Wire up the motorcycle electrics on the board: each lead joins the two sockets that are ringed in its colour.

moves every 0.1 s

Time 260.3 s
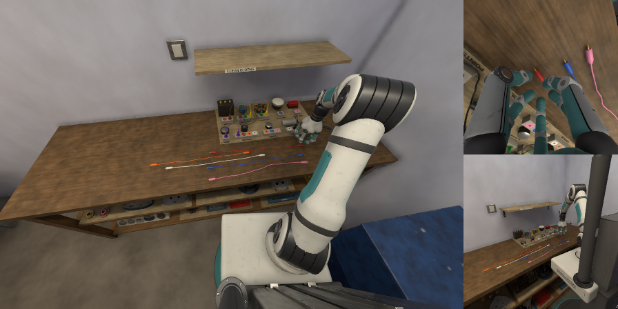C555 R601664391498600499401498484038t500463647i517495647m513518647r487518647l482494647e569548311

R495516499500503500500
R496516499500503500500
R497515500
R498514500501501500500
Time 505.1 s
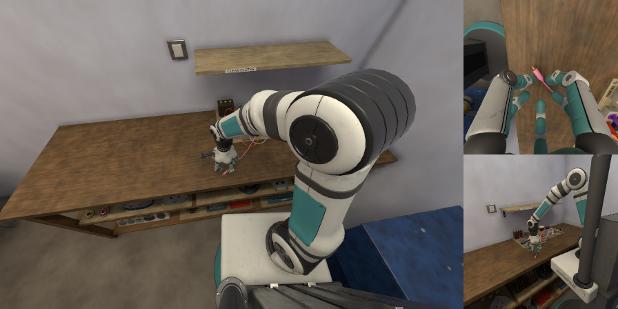C555 R494663346502600502564497577041t500472646i527491647m517523646r483523647l473491647e534532281

Rt500492500i495502500m497496501r503496500l505502500
hold
Rt500493500m497496500r503496500l505502500
Rm498497499
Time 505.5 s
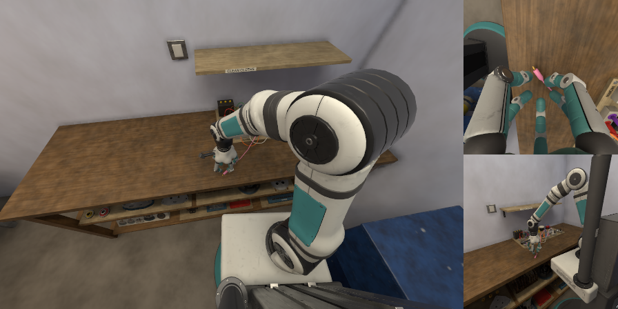C555 R494663346502600502564497577040t500464647i522493647m514519647r486519647l478493647e534532281

hold
Ri499500500l501500500
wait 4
Ri496501500l504501500
hold
hold
hold
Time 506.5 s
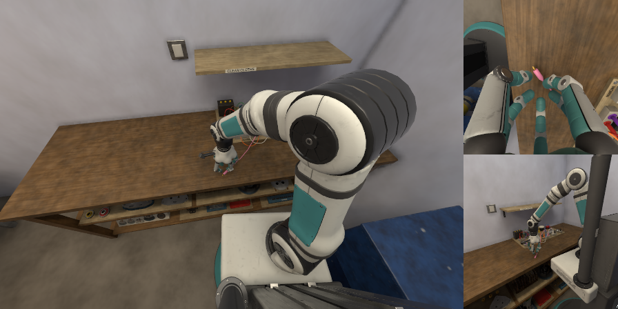C555 R494663346502600502564497577039t500464647i518494647m513519647r487519647l482494647e534532281

hold
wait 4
R502505500500501500500
R503512500500502500500
R504516501500504500500
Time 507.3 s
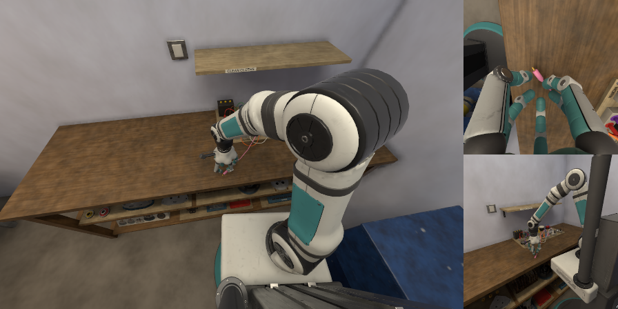C555 R494666347502600502565497576039t500464646i517494647m513519647r487519647l482494647e533533283

R504517501500504500500
R503516500
R501513499500501500500
R501510499
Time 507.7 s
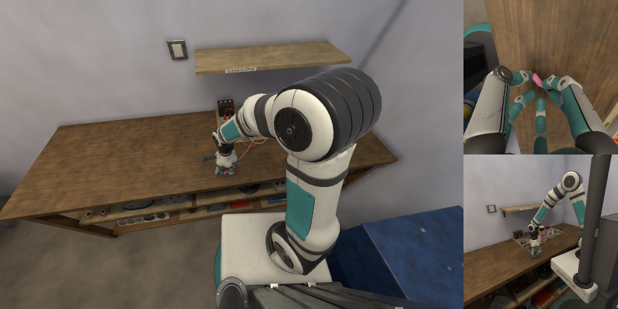C555 R495672347502600502568497573039t500464646i517494647m513519647r487519647l482494647e531535287

R501509499
R501507499
R501505499
R501503499
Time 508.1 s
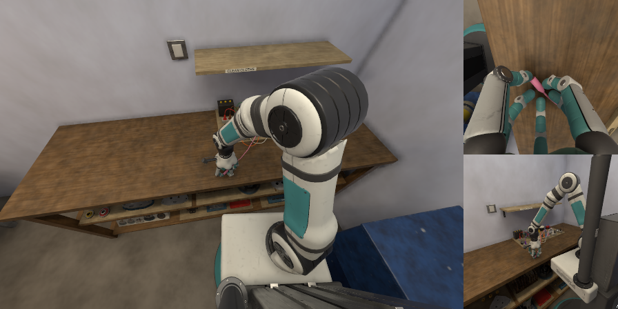C555 R495676347502600502568497573039t500463647i517494647m513519647r487519647l482494647e529536290

R501503499
hold
Rt500501500
hold
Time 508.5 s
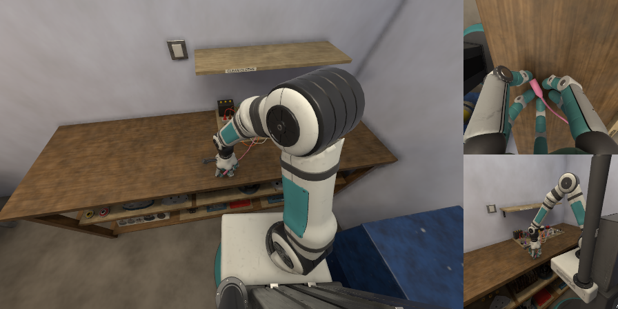C555 R495677347502600502568497573039t500464646i517494647m513519647r487519647l482494647e529536290

Rt500501500
Ri497501500m498497500r502497500l503501500
hold
Ri497501500m498497500r502497500l503501500
Ri497501500m498497500r502497500l503501500
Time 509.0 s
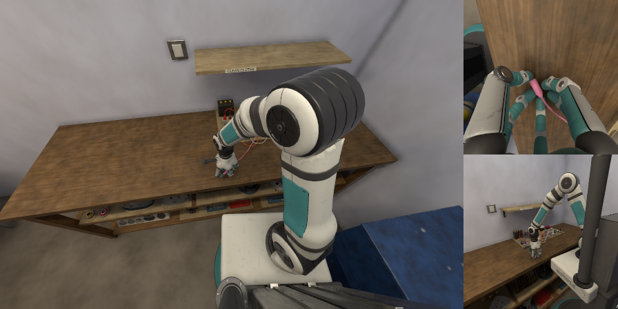C555 R495677347502600502568497573035t500464646i515495647m512516647r488516647l485495647e529536290

Ri497501500m498497500r502497500l503501500
Ri497501500m498497500r502497500l503501500
Rt500500499i497501500m498497500r502497500l503501500
Ri497501500l503501500
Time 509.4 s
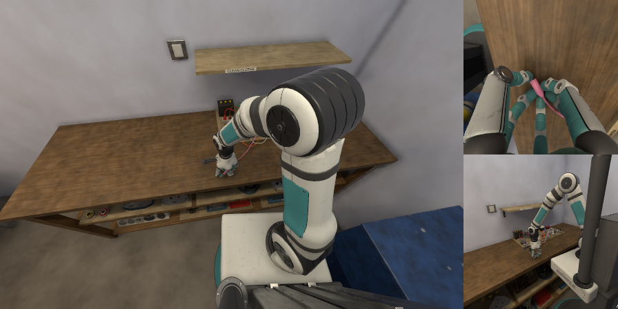C555 R495677347502600502568497573030t500464646i513496647m510513647r490513647l487496648e529536290

Rt500499500i497501500l503501500
Rt500499500i497501500m499499500
Rl504501500
Rt500500501i496501499r501499499
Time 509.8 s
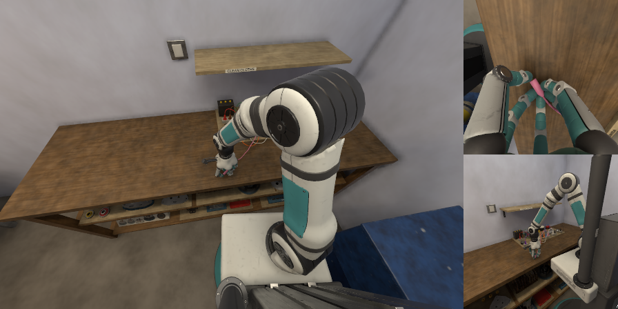C555 R495677347502600502568497573028t500464646i512496649m509512647r491513648l487496649e529536290

Rt500501501i495501498l505501499
R501499500i493502497l508502496
R501497500i492502496
R501494500t500501500l508501496
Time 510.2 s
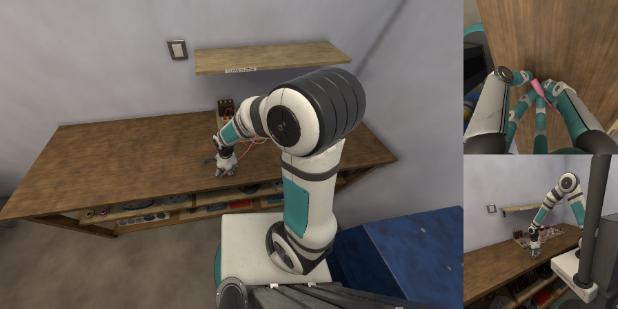C555 R495677347502600502568497573028t500464647i512497649m509512647r491512647l488497649e529536290

R501491499t500499500i491501496m499499499l509501496
R501488499i491500496l509500496
R501486499
R501486499i491499496m499498499l509500496
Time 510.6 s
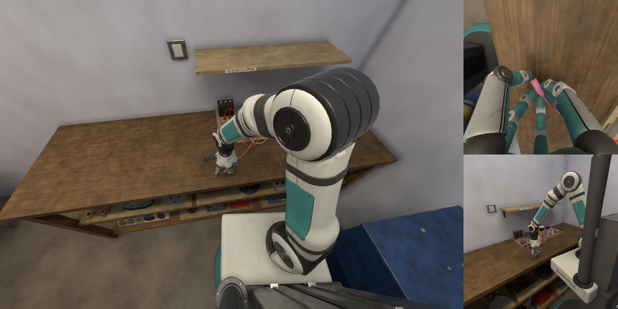C555 R495672347502600502568497573028t500464647i512496649m508512647r491512647l489496649e531534287

R501491499
hold
hold
Rt500505501i495503497m500501500l504501498
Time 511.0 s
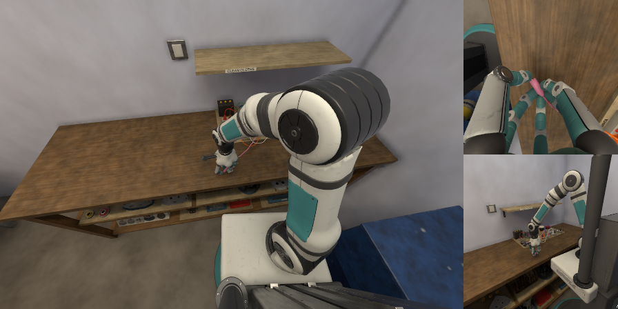C555 R495670347502600502568497573027t500463647i511495649m509511646r491512647l488496649e532534285

Rt500504502i494504496l504502497
Ri493505496m499502501l505502497
Rt500505502l507502497
Rt500507500i492503496m499500500r501498500l509501496
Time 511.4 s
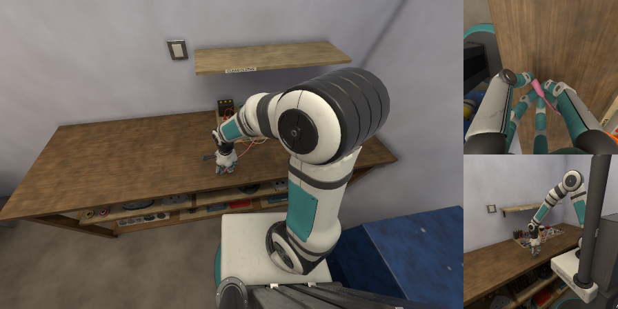C555 R495670347502600502568497573026t500468649i512498648m508513647r491512647l488498649e532534286

Rt500507500i492501496l509499496
Rt500509498i491499496m500498499r502496499l510497496
hold
Rt500513496i494498497r500499499l505499498
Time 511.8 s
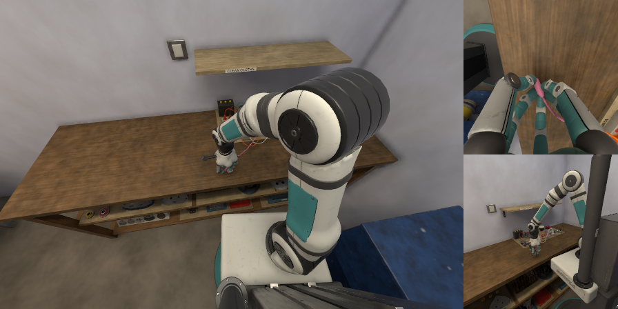C555 R495670347502600502568497573019t500476648i512498649m508512647r492510647l489496649e532534286

Rt500513495i493499497r499501500
Rt500513494r498503500l505502497
Rt500511495r499504500l506500497
Rt500505497r500502500l506498497
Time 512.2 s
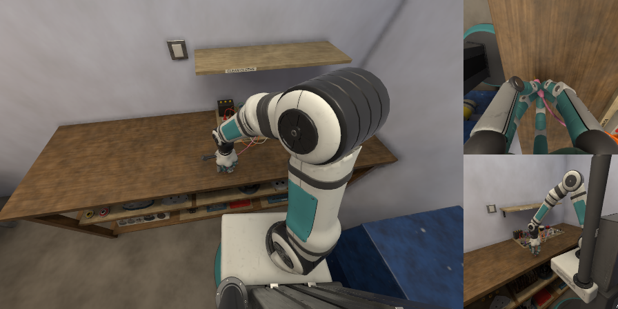C555 R495670347502600502568497573012t500487644i511497648m508512647r491512647l487497649e532534286

Rt500499500r501500500
R500498500t500494503i496500498m498497500r502496500l506500497
R500496500m497495500r503495500
R501493499r503495500
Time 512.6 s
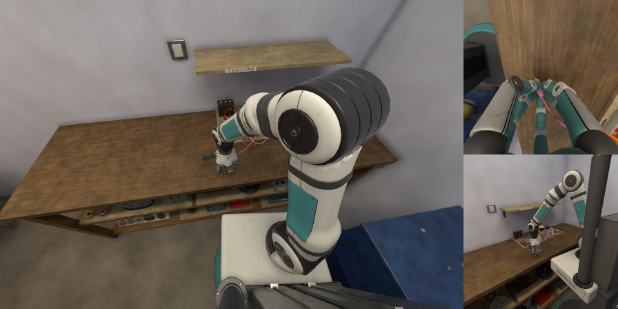C555 R495669347502600502568497573013t500484646i511497649m507511647r492511647l487496649e532534285

R501490499m497494499r504495499
R501488499t500504498i490503495m496494496r504494496l511504494
R501486500t500511494i480507487m490487489r509487490l521507487
R501485500t500518490i472510479m485481482r513481483l529510479
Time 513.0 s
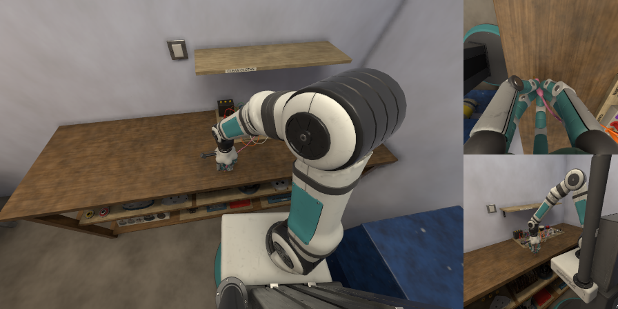C555 R495666347502600502568497573010t500483646i511496649m506508648r494509647l488496649e534533282

R501485499t500517490i471511478m485480482r514481483l530510478
R501488499r513481483l530509477
Rt500515491i472510479l530509478
Rm487481483
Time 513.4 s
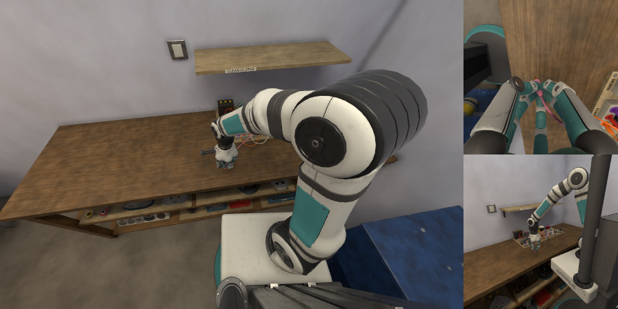C555 R495660347502600502568497573006t500486645i510496648m505508646r495508646l489497648e536532280

hold
hold
hold
R503487500502500501500t500513492i474509481m488483485r511483486l528507480
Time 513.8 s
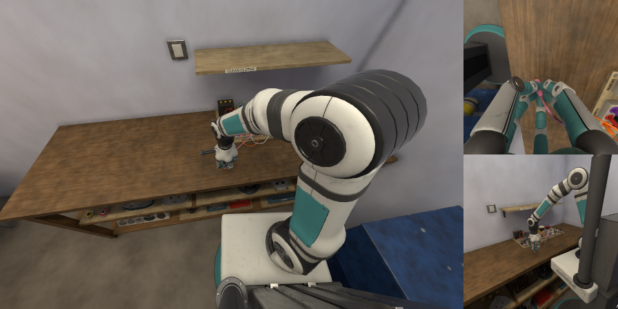C555 R495660347502600502568497573006t500486645i510496648m505508646r495508646l489497648e536532280

R509476503503501502500t500512493i476509483m489484487r510484488l526507482
R524476509504503502500t500511494i477508484m490485488r509485489l525506483
R539484515503505502500t500510494m491486489r508486490l524506484
R548491520503506501500i478507485m491486490r507487490
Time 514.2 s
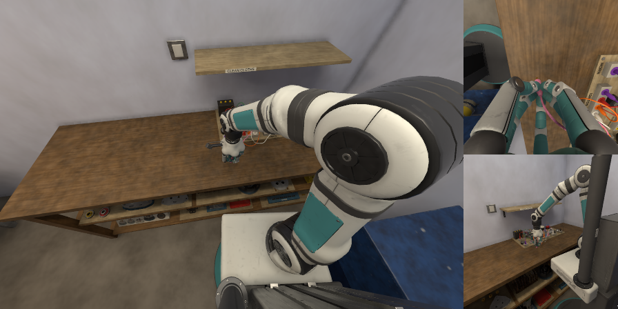C555 R504652351499600507571496570006t500486645i510497648m505507646r495508646l489496649e542530273

R551496522502506500500t500509495r507487491l523506485
R551498522502504500500i478507486m492487491
R551498522502503499500r507488492
R552498521503502499500i479507486
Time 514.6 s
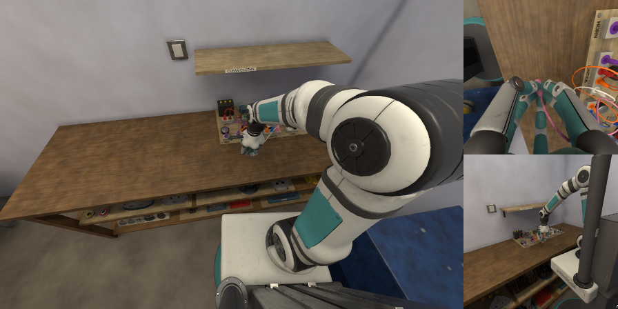C555 R526651361499600509576495565006t500486645i511497648m505508646r494508646l489496649e545530274

R552498521503501498500r506488492
R552497520503500498500m491486489r509487490l522507486
R552496519504499498500
R552496519504498497500
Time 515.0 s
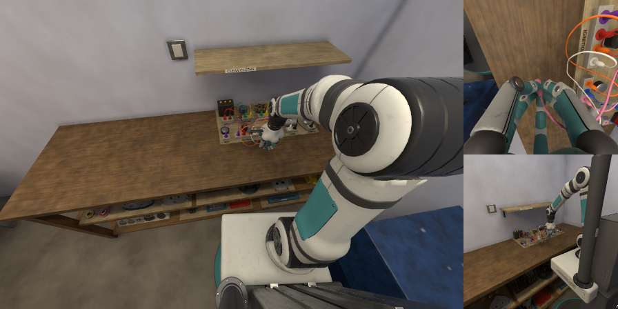C555 R545650369500599513576491564006t500486645i511497648m505508646r494508646l489496649e548530277

R552496519504498497500
R552496519504497497500
R552496518504496496500
R552496518504495495500
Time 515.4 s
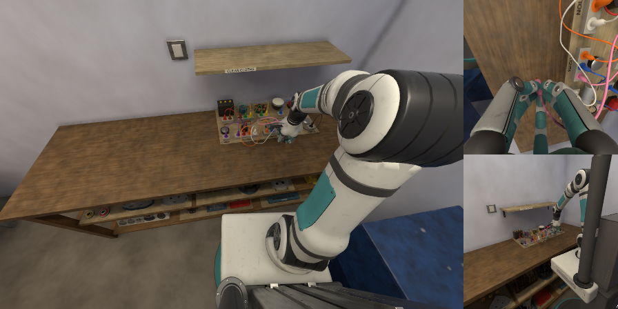C555 R570648379503598519572484567006t500486645i510497648m505507646r494508646l489497649e552532282

R551496518504495495500
R551495519504495495500
R550495521504494494500
R547495526504493494500
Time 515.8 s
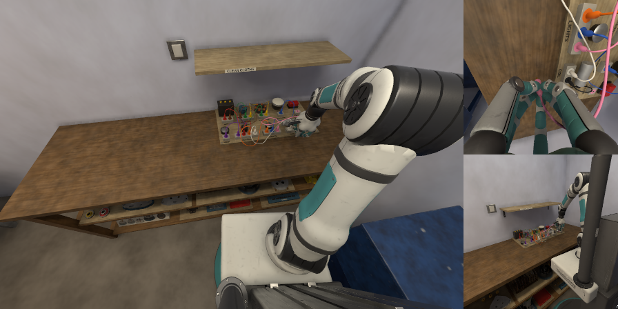C555 R592647388508596525565476572006t500486645i510497648m505507645r494508646l489497649e558534289

R542495532505492494500
R536494539505491493500
R529494543505489492500
R523494547505489492500
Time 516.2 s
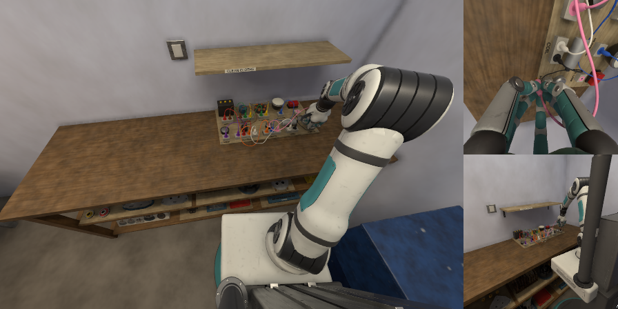C555 R608645405513594533552465578006t500486645i510497648m505507645r494508646l488497649e564540300

R517496550506489493500
R509498552506488493500
R503501553505488493500
R497505553505490494500
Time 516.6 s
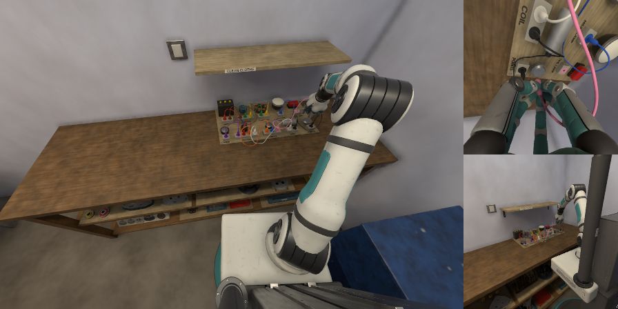C555 R613644425515590541536456582006t500486645i510497648m505507645r494508646l488497649e568550313

R494510552504492496500
R493517550503495498500
R494522546
R498523539
